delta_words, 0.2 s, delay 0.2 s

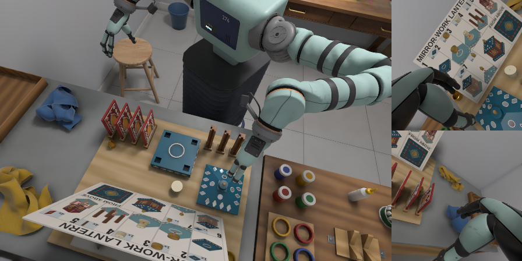R -211 491 590, 0 100 0, -70 0 -71, 81, tips 13 -10 103, 18 89 104, 3 90 105. L 147 512 194, 0 100 1, 51 0 86, 50, tips 12 -10 105, 18 -72 106, 3 -73 105. Base. Camera 1543, 6 87 50, 100 -7 0

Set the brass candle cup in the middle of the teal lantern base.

R right 0 tipaway 0 L right 45 down 54 near 74 ccw 7 open 6t500504500i500498500m500499500 B500500500
